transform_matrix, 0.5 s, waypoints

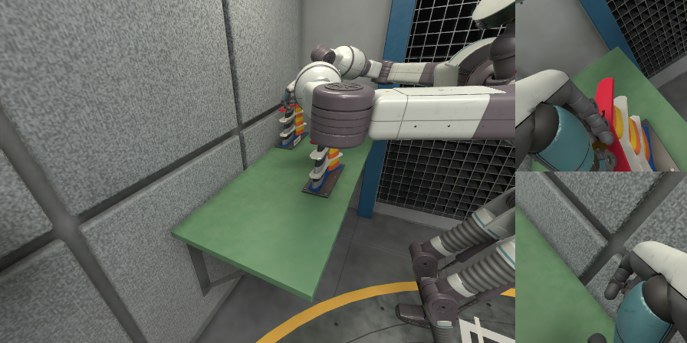R 713 -298 1123, -1 0 -100, 99 17 -1, 31, tips 24 22 136, 24 94 137, 9 54 93. L 565 -212 1070, 1 -1 -100, 24 97 -1, 11, tips 24 -41 153, 32 -68 153, 9 -76 154. Base. Camera 545 826 1422, 29 -82 -49, -95 -29 -8
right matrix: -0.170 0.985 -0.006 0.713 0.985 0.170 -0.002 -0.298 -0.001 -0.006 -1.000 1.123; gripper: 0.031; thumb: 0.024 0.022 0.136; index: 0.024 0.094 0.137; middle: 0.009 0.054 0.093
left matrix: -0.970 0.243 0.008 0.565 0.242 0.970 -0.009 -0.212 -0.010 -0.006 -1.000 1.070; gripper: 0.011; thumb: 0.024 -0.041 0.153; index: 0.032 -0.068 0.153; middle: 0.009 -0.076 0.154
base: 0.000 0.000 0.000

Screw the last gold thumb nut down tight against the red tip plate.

right matrix: -0.170 0.985 -0.005 0.713 0.986 0.170 -0.002 -0.298 -0.001 -0.006 -1.000 1.124; gripper: 0.032; index: 0.024 0.094 0.138
left matrix: -0.929 0.370 0.010 0.560 0.370 0.929 -0.001 -0.210 -0.010 0.003 -1.000 1.070; gripper: 0.000; thumb: 0.020 -0.073 0.139; index: 0.030 -0.057 0.149; middle: 0.007 -0.059 0.146
